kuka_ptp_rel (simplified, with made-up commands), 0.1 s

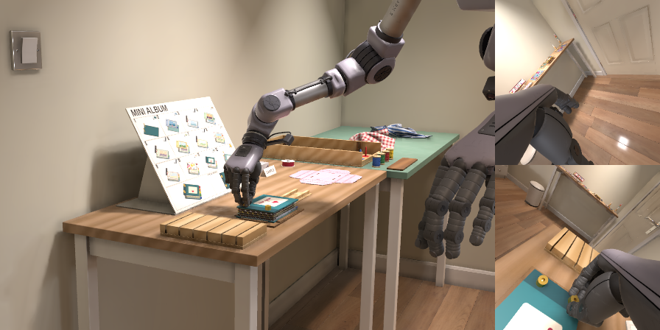R joints -11 40 82 74 -45 -55, 374 -470 51, 3 1 -100, 85 53 3, 7, tips 14 33 125, 21 55 125, 5 55 125, -12 43 56, -28 40 51. L joints 22 23 85 23 -71 -2, 592 425 239, 0 0 -100, -100 0 0, 96, tips 15 12 123, 26 -105 124, 5 -106 125, -16 -106 122, -40 -102 103. Torso joints 770. Base. Camera 1124 891 439, -47 -86 -19, -88 48 1

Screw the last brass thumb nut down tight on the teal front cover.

R: PTP_REL {A1 -1.77, A2 -2.65, A3 2.23, A4 -13.73, A5 3.12, A6 16.72}
R: GRIP(0.0)
